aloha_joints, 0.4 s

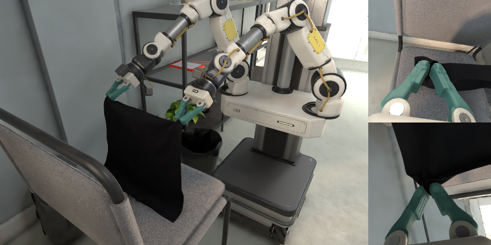R joints 53 16 34 109 37 -1 -48, 570 -366 754, 82 -21 -53, 25 97 0, 2. L joints -76 32 -52 98 -17 9 49, 568 -90 751, 84 -12 -53, -14 -99 1, 2. Torso joints 292. Camera 1052 268 1075, -71 -51 -49, -58 81 -2
[-1.330, 0.554, -0.914, 1.702, -0.300, 0.162, 0.854, 0.02, 0.928, 0.282, 0.602, 1.904, 0.652, -0.010, -0.837, 0.02, 0.292]

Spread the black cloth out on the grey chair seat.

[-0.963, 0.617, -0.666, 1.365, -0.288, 0.125, 0.699, 0.01, 0.275, 0.393, -0.034, 1.564, 0.769, -0.012, -0.753, 0.00, 0.292]
